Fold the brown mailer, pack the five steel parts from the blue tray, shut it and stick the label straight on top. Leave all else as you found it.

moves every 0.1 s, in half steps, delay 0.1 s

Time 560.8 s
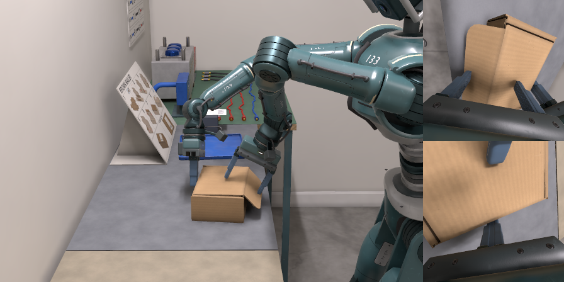C520 R484666628497593463485463408000e546584679 L519661618458591506411457514091e532561561

L503502499498500492500
R499500502 L517498497497500476500
L527492496497498476494
L529490496497498486500
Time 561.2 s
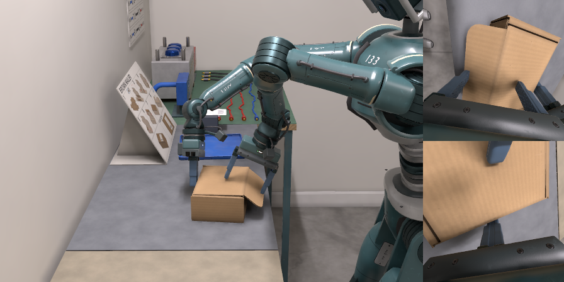C520 R484666629498593463485463408000e546584679 L521661618466594505407466514098e532561559

L524492497499500494503
L511494498499500497500
L503496499
hold
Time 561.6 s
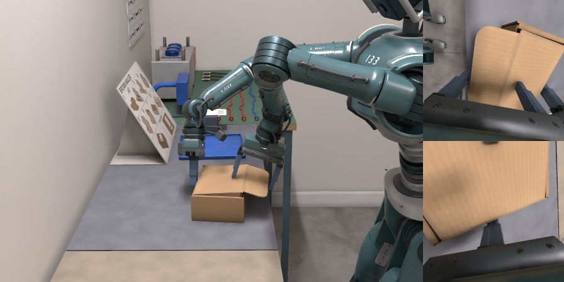C520 R484666629497593463485463408000e546584679 L525659617473596504405472514096e532560557

L500500500
hold
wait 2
R504500501 L494500501
R508500498 L489502502
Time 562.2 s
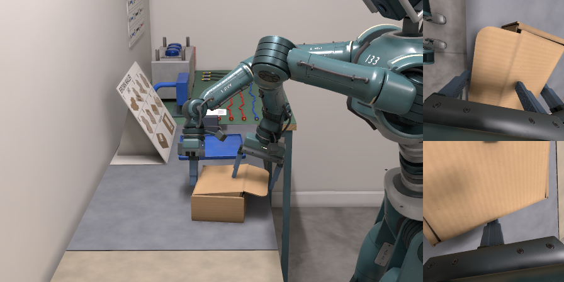C520 R484666629497593463485463408000e546584679 L525659617473596504405472514096e532560557

L484502502
R503502499 L484502502500500500510
L476498503501500506500
L473496504502500508505
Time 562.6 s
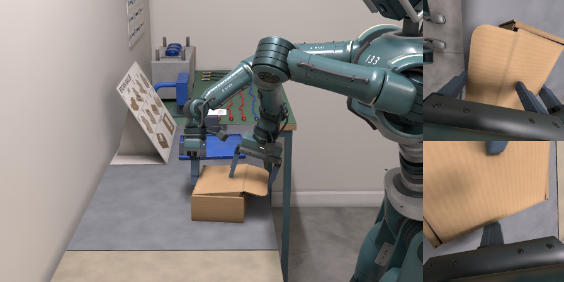C520 R485666629497593463485463408000e546583680 L522659618472596504405472514107e531560557

L471492504502500511500
R503502499 L468492505501500510500
L465492505499500504500
L465492505501500498500e499500497
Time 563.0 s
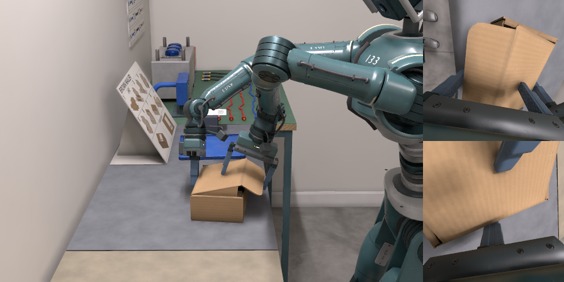C520 R484666629497593463485463408000e546583680 L519658618467594505407467514110e532560557

L466492504500498493500e499500494
L469494503498498492493
L471496504498498489500
L473496504498500489484
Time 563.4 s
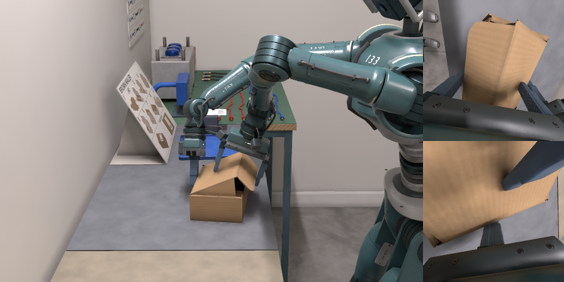C520 R484666629497593463485463408000e546583680 L513656619471595504406470514109e532560556

L476500503499500490500
L482504502498500492490
L482500502502500501490
L487502501502500508490
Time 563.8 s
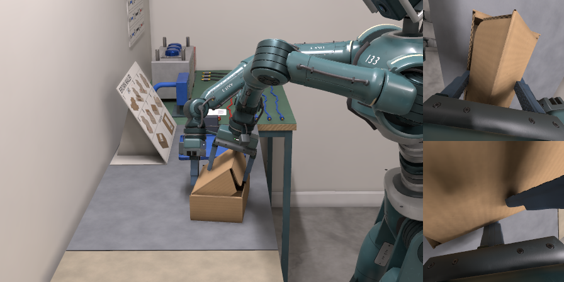C520 R484666629497593463485463408000e546583681 L507654620474596504405474515086e531561555

L492502502502500508490
hold
hold
hold
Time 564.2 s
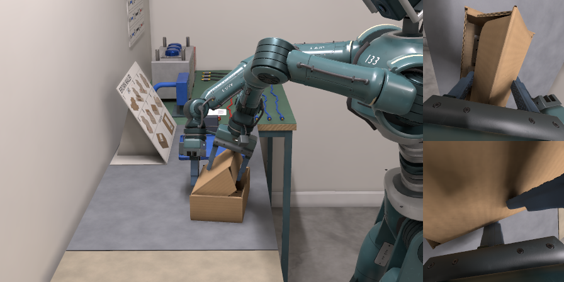C520 R484666629497593463485463408000e546583681 L505654620469595505406469514077e531560556

hold
hold
R500500500500500500500 L500500500500500500500
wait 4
L504502501498500489496
L508504498497502479500
L511508498496502473495
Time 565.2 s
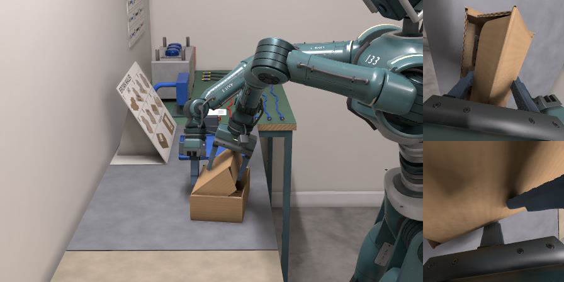C520 R484666629497593463485463408000e546583681 L506653620473596504405473515075e531562555

L514512497495502472503
L514512497495500472500
L514512497495500472514
L515514496495500472500
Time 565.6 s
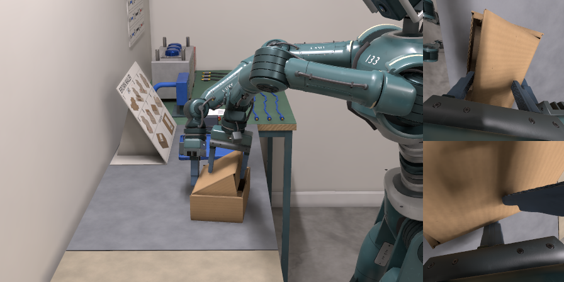C520 R485666629497593463485463408000e546583680 L508654620490599502402490516084e530567554

L515514496496500473512
L518518495497500479500
L517520497497500486509
L515522496
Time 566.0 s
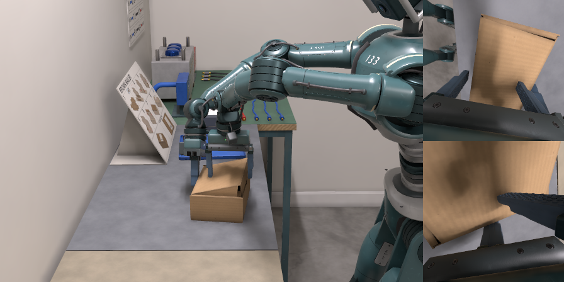C520 R484666629497593463485463408000e546583680 L511656620505600500401505516104e529571555

L511522498499500494500
L509520497
hold
hold
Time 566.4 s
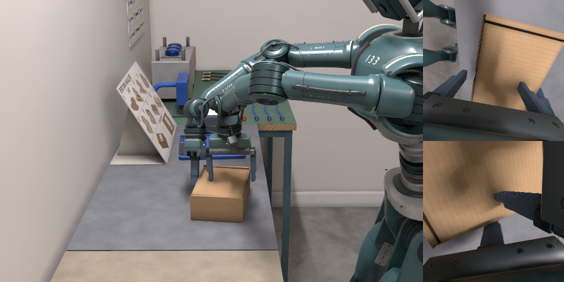C520 R484666629497593463485463408000e546583680 L512658620505600500401505516107e529572555

R489466502502500501500 L504474493502502494493
R478430507505502503500 L501440488505502496479
R483414525507506504500 L487440484513504502500
R497424544507510504510 L482466481518506505477
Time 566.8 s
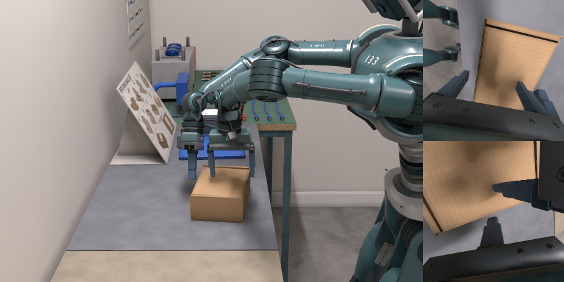C520 R482659629495593464485464408000e546579681 L512652619506600502402505517094e529569551

R516446573506518506508 L476486479521506505500
R535468591504524508507 L476492479521504505480
R546478601503526509500 L478496478520504506500
R548482600502524508505e571470588 L478494478520506509481
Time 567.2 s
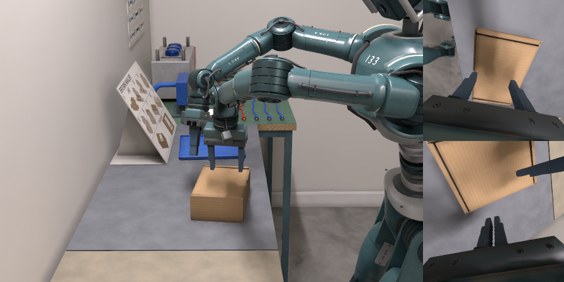C520 R486646646485594470473467410010e557564699 L507647613501598518402497521058e529567536

R547484599502524508500e578492588 L477496477522506507500
R546484601503526509504e582502582 L476496479522504507480
R546482603504526508500e588512576 L477496480520504506500
R548482604504526508504e590518567 L478494478520506506480
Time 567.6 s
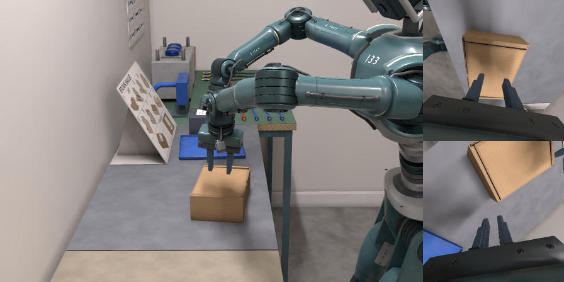C520 R495642665474593475461466415018e570563713 L502646609497595531403489524035e530569526

R546484603504526508500e592524560 L477494477522506507500
R546484603504526508504 L477494477520506509480
R547484602503526509500 L478494476520504509500
R548482604503526509503 L478494478520504506500
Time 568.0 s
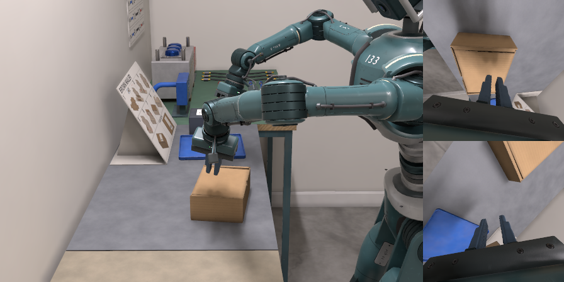C520 R505639688464592483447465423026e590568727 L498645605494589546405480526006e533573515

R548486604501526510500 L487498487512504503500
R546490603498528513500
R543498604493530517500
R541504604487530523500
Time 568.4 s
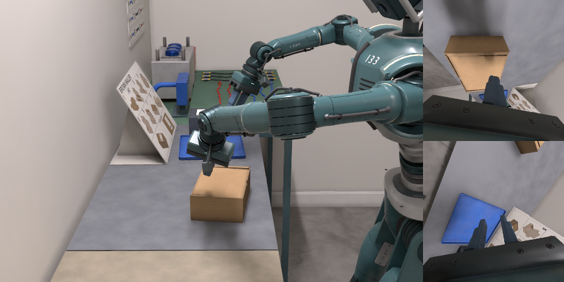C520 R515636710454588492435460435029e612574733 L495644602492584554407474526000e535577509

R540508606484532528500
R538508605483532529500e588542487
R538508605483532529500e576542484
R538510605481532528500e563538482
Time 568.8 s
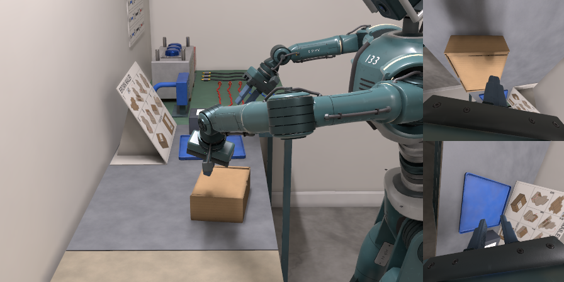C520 R525637735434575496432439459029e636586731 L495644602492584554407474526000e535577510

R540510606481534528500e553524482
R538510608483534529500
R542510610483534529500
R542506610483532529500e524548482
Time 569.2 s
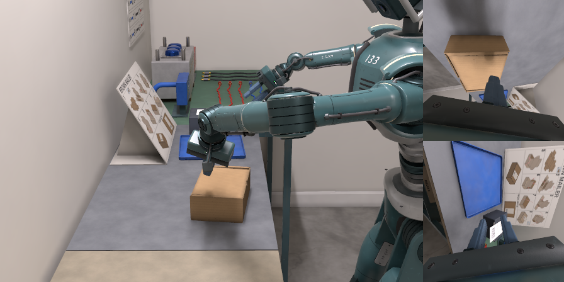C520 R532639755421562503439423482029e644589729 L495644602492584554407474526000e535577510

R543506611483532529500e516564480
R540508602484530528500e503566481
R525506563491520518500
hold
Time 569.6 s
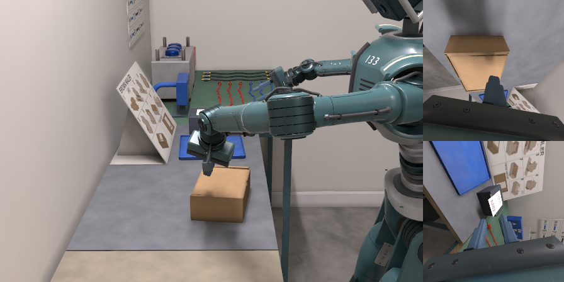C520 R541641778412545516455411506029e647602725 L495644602492584554407474526000e535577510

hold
R499500497500500500500
R500500500
hold
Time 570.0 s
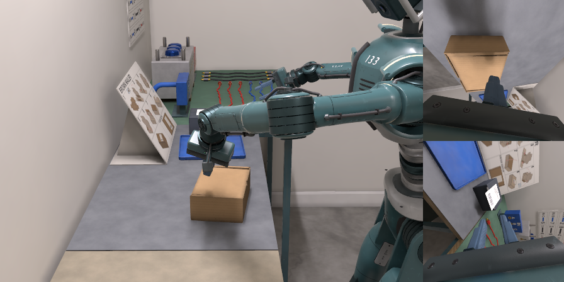C520 R542641781411542518458409508029e647603724 L495644602492584554407474526000e535577510

hold
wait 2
L501498503
hold
hold
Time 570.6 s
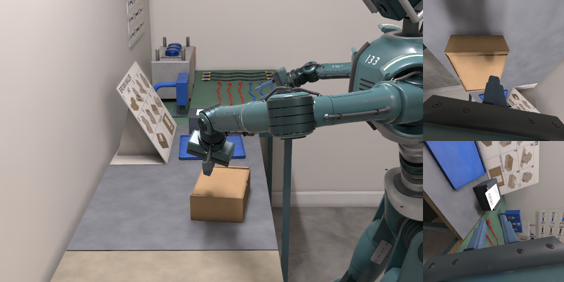C520 R542641781411542518458409508029e647604724 L495644602492584554407474526000e535577510

hold
B500498502
B500491509
B499482518
B499476525
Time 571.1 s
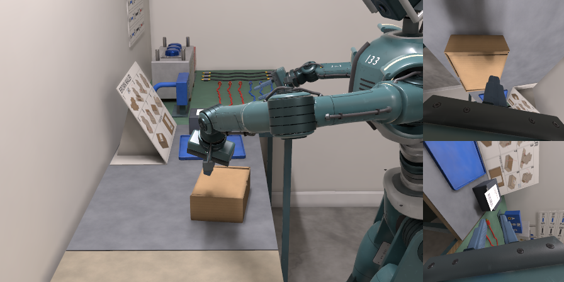C520 R540641781411542517458409508029e646604726 L495644602491584554407474525000e536577510

B499473528
B500475526
B500481520
B500490511
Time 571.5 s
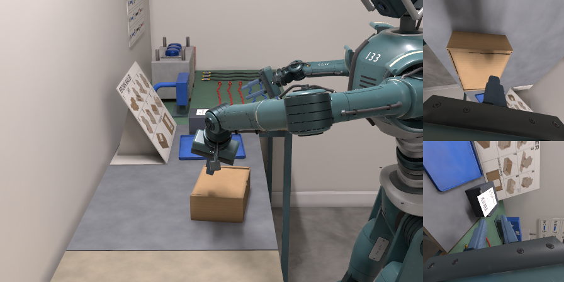C520 R528641785410542510458409505029e638603738 L497644603487584553405474518000e544577514

hold
hold
hold
hold
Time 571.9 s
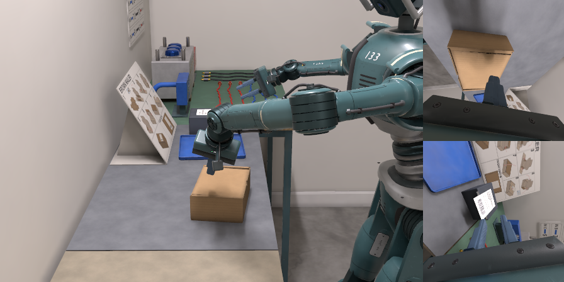C520 R524641785410542509458409504029e635604741 L497644603486584553405474516000e546577515

hold
hold
R498500499500500500495
R493508500499498497500
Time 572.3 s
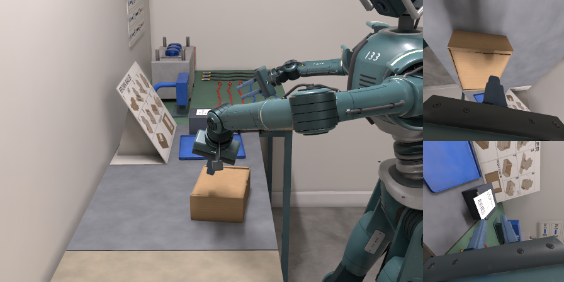C520 R524641785410542509458409504029e635604740 L497644603486584553405474516000e546577515

R488514499499494494500
R484516499500494493500
R487514501502494494500e475526498
R489514502501494496500e472574477
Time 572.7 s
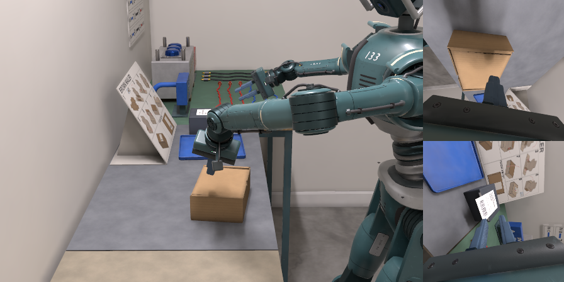C520 R522644785411545506455411503024e632603742 L497644603486584553405474516000e546577515

R491528503499496512500e470602458
R492536502500498529500e470602448
R493538500502500537500e466592443
R494532498503500538500e467566456
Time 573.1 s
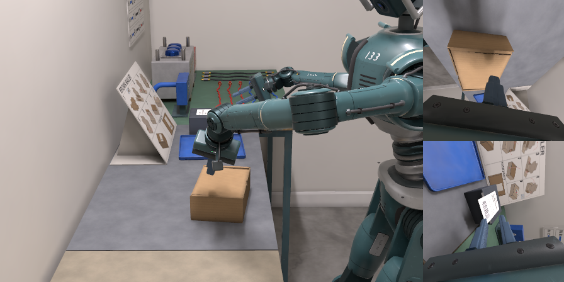C520 R520649785407538502462407501024e626621734 L497644603486584553405474516000e546577515

R496522499501500527500e480530479
R499510502e493508496
hold
hold
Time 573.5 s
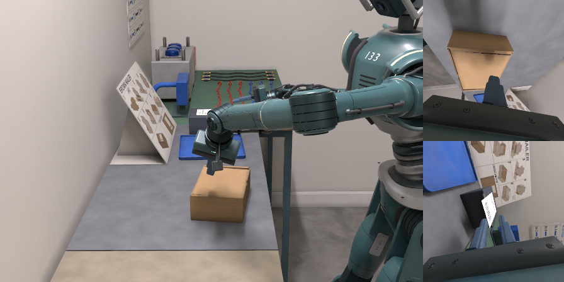C520 R518654785402519502481402501024e621630728 L497644603486584553405474516000e546577515

hold
hold
R502500501
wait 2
R510476499500500486500
R518452498500500471500
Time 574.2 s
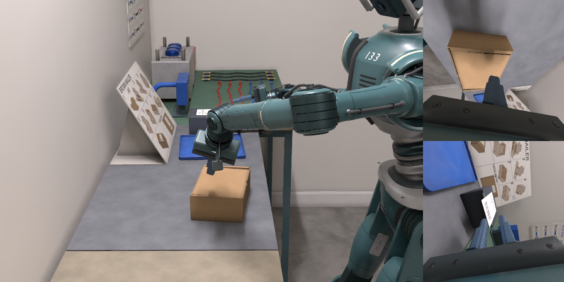C520 R519654785402519503481402501024e621630728 L497644603486584553405474516000e546577515

R522440493499500466500
R520448492498500467500
R510468492499498480500
hold
